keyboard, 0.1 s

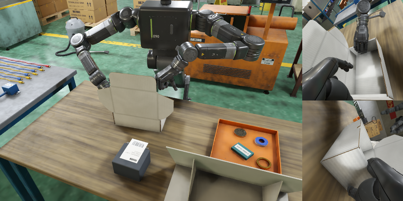R -200 754 941, 4 88 -47, 93 -20 -29, 5, tips 14 43 123, 21 62 125, 4 65 125, -12 67 122, -28 70 109. L 41 596 911, -1 100 0, 99 1 14, 96, tips 15 12 123, 24 -106 124, 7 -106 126, -10 -40 66, -21 -39 60. Base. Camera 778, -2 59 81, 100 4 0

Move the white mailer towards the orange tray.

R> x5 L> w1 B 2 3 -0.1
